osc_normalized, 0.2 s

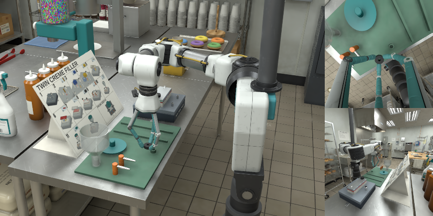R 356 -56 77, 0 1 -100, -95 -31 0, 24, tips 0 -17 199, 17 10 199, -16 10 199. Base. Camera 101 1039 808, 16 -87 -46, -98 -20 2

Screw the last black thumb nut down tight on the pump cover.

[0.023, -0.348, 0.055, -0.005, 0.001, 0.446, 0.89, 0.000, 0.000, 0.000, 0.000, 0.000, 0.000, 0.000, 0.000, 0.000, 0.000, 0.000, 0.000]
